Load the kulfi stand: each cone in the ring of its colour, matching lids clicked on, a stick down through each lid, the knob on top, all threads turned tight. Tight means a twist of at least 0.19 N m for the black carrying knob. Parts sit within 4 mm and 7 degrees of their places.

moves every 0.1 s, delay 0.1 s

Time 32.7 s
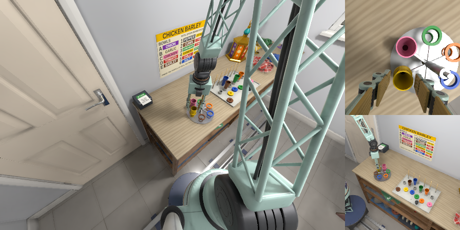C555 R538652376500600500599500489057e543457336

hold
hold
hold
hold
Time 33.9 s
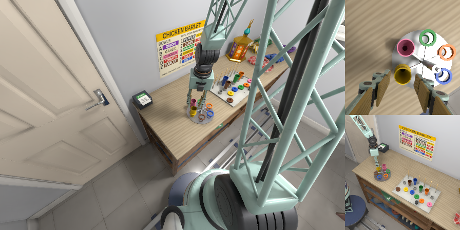C555 R539640376500600500599500489057e544450324

R519457516499491500500
R528465525499490500507
R536478532499490500500
R539489536500490500500
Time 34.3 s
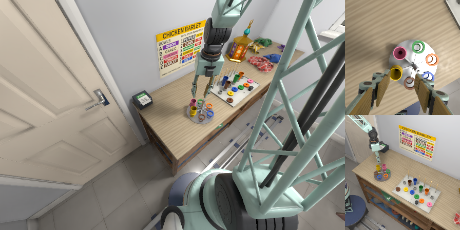C555 R546621383500600500600500502057e550443311

R542499538500491499500
R542504537500491499500
R542508537501490498500
R542511536502490498500
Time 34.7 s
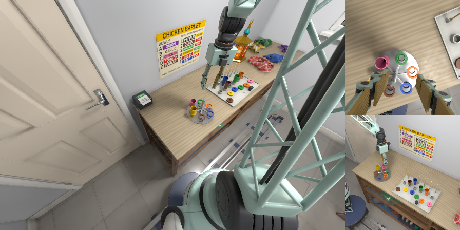C555 R563619398498600499599502516064e558447320

R541514536502490498500
R541516536501490498500
R540517536501490498500
R540517536502490498500
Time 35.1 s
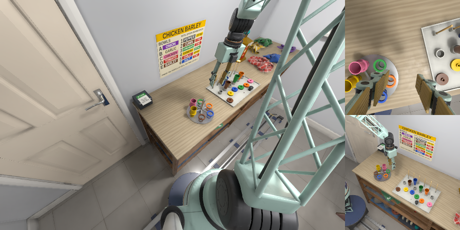C555 R580624413498600498595502531064e567455333

R540517535502491498500
R541517535502491499500
R540518536502490499500
R540518535502490498500
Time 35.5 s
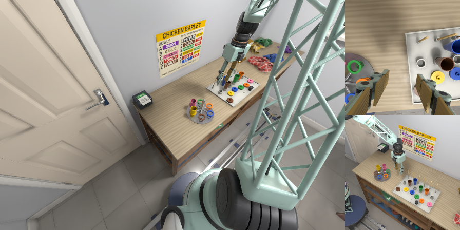C555 R597631428498600498590502544064e578466346

R538518534502491498500
R537518532502491498500
R532517527502492499500
R525514521502494499500
